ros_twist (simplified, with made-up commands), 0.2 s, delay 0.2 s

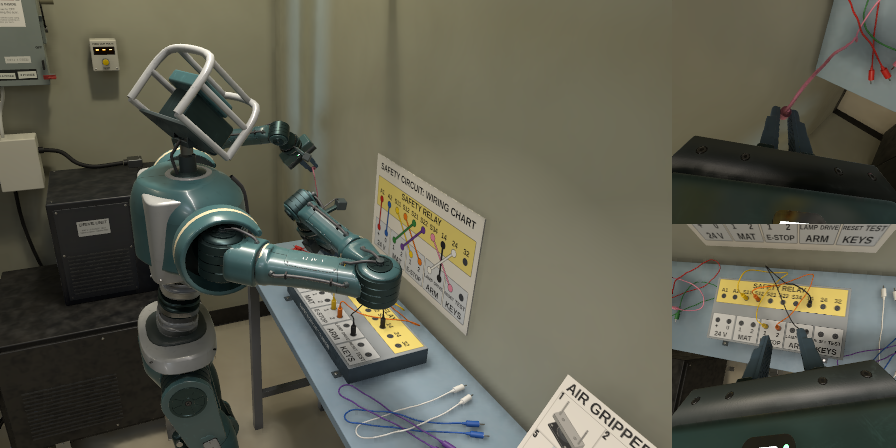R 364 -71 1123, 52 19 -83, 35 -94 0, 36. L 502 461 1183, 66 32 -68, -75 16 -64, 13. Base. Camera -130 -1184 1774, 37 83 -42, 92 -39 3

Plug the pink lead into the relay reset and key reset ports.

right_twist: {linear: {x: -0.004, y: 0.009, z: 0.014}, angular: {x: 0.00, y: -0.04, z: 0.00}}
right_gripper: {position: 0.036}
left_twist: {linear: {x: -0.009, y: -0.028, z: 0.227}, angular: {x: -0.58, y: -0.28, z: 0.30}}
left_gripper: {position: 0.000}
cmd_vel: {linear: {x: 0.000, y: 0.000}, angular: {z: 0.00}}
